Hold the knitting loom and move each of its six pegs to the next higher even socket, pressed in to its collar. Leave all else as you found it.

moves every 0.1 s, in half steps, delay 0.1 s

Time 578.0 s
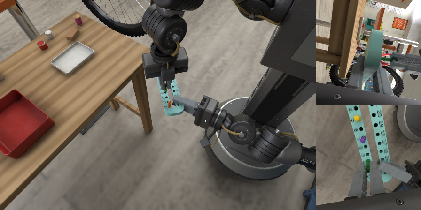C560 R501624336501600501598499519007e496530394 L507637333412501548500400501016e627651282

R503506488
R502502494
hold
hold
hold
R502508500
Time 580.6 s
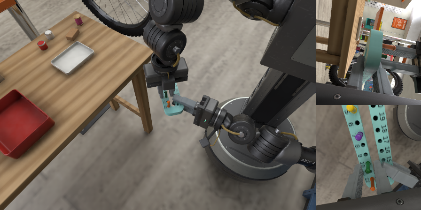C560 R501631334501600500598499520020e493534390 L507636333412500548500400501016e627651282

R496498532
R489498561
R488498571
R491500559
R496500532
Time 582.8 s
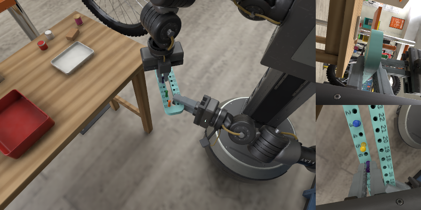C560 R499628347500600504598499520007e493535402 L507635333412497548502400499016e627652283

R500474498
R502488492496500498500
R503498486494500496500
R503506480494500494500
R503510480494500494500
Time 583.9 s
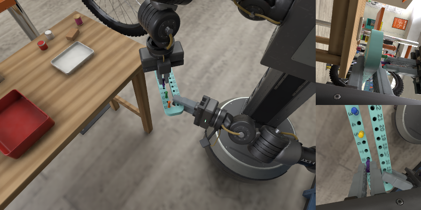C560 R499625343503600500598497520007e494534402 L507637333412501548500400501016e627651282

R502514500500498504500
R502520500
R500522500500500498500
R500526500498500492500
R500530502495500490500
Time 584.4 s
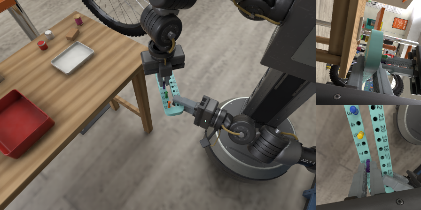C560 R500629343502600500598498521007e493536400 L507637333412501548499400501016e627651282

R500530502495500490500
R502526502496500492500
R502520502
hold
hold
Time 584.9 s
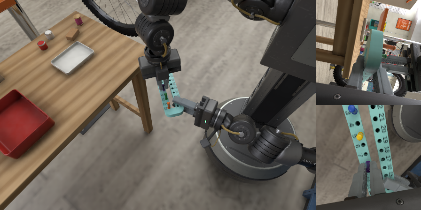C560 R499633343509600496597492521007e490541403 L507638333412505548497400504016e627651281

hold
hold
R504498500504500506500
R504486500507500512500
R504486500507500512500
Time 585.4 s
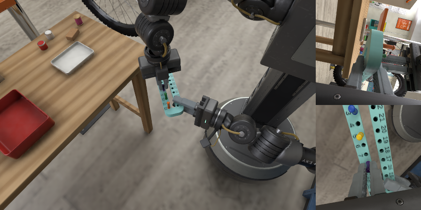C560 R499633343507600497598493521007e490540403 L507637333412504548497400503017e627650281

R504492500504500508500 L500498500504500504510
hold
hold
L502506500
R502498496 L504504502
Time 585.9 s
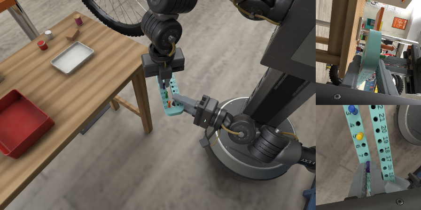C560 R500631343501600500598499520007e492536399 L507636333412500548500400501026e627651282

R505498482 L506504508
R508498464 L505504516
R509498451 L501504522502498498500
R511498445 L497500526
R511498447 L493498528
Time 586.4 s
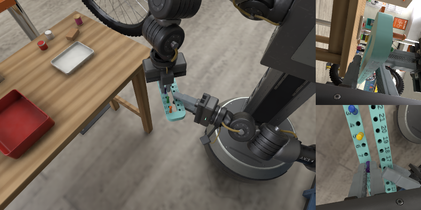C560 R501631337501600501598499520007e493534392 L508637336412501548500400501026e627652284

R511498449 L491498528e484492509
R510498457 L491500522e486486499
R506498470 L493498514e488486495
R503498484
hold
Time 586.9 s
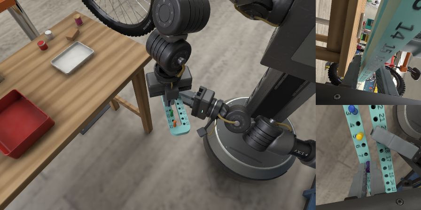C560 R503631326501600501598499520007e495532381 L505637341412501547499400500026e624651286

hold
L500500500500500498474
hold
hold
hold
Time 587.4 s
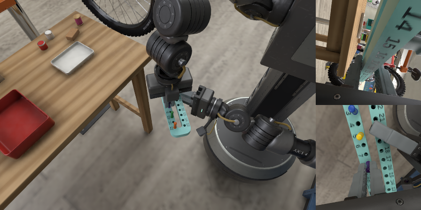C560 R504631325501600500598499521007e495532380 L505637342412502547498400500016e623650286

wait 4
R500500500500500500513
hold
hold
hold
R497500518
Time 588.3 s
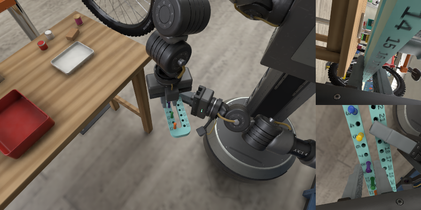C560 R503631325501600500598499521020e495532380 L505637342412502547498400500016e623650286

R493500548500500498500
R487500567e484520571
R487500565500500498500e485522567
R492500542502500498500
R497500520
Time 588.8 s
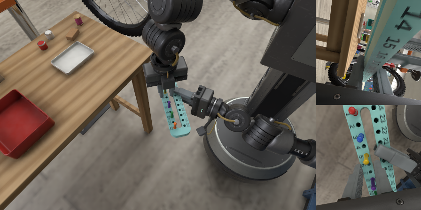C560 R501631334502600500598498521020e492535392 L505636342412502547498400500016e623650286

hold
hold
hold
R500500500500500500480
hold
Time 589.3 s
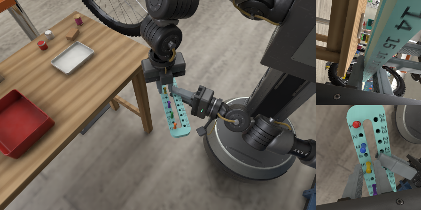C560 R501631338503600501598497521020e492535394 L505637342412502547498400500016e624650286

hold
hold
hold
hold
R502498500
R502490500500500502500
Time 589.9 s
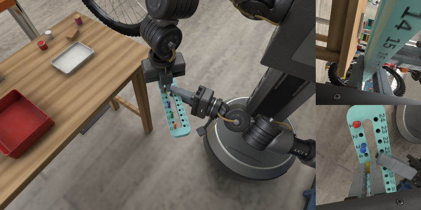C560 R501631338503600501598497521007e492535394 L505637342412502547498400500016e623650286

R502482500500500504500
R502476500500500504500
R502474498 L500506500498500498500
R500472498500500502500
R500476498 L500504500
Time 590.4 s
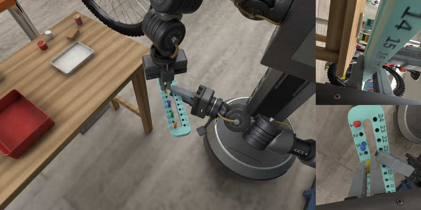C560 R501627338501600501598499520007e494533395 L505636342412501547499400500016e624650286

R502486492500500498500
R503496484
R503504480500500496500
R503506480500500496500
R503504486
